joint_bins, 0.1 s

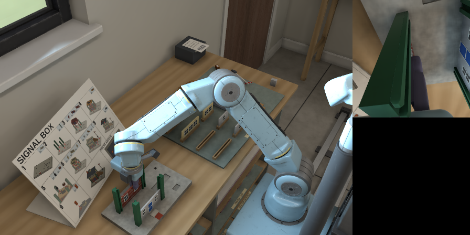R joints -13 36 40 92 -46 73 -50, 473 337 73, 0 0 -100, -100 0 0, 4. Torso joints 403. Base. Camera -74 863 1062, 43 -60 -68, -82 -58 0

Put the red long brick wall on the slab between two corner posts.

128 128 128 128 128 128 128 48 128 128 128 128
